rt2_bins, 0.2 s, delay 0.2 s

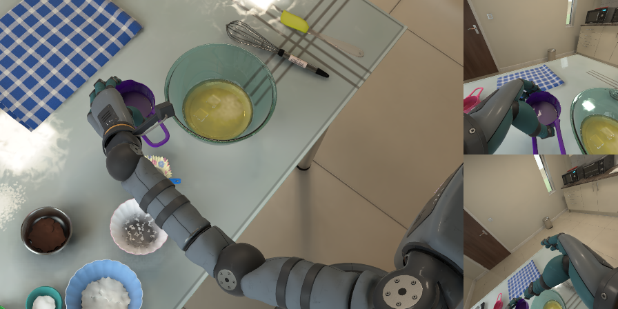R 471 -190 496, 68 58 -45, 64 -77 0, 96, tips 15 -12 123, 21 106 124, 4 106 125, -13 107 122, -28 104 102. L 651 79 103, 5 -58 -82, -98 14 -15, 79, tips 14 0 125, 21 -97 125, 4 -91 125, -12 -89 122, -27 -90 109. Camera 198 563 1401, 17 -37 -91, -79 -61 9

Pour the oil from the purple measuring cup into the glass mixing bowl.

0 128 128 128 128 128 128 0 128 128 128 128 128 128 128 128 128 128 128 128 128 128 128 123 120 109 128 128 128 85 128 128 128 128 128 128 128 128 128 128 128 128 128 128 128
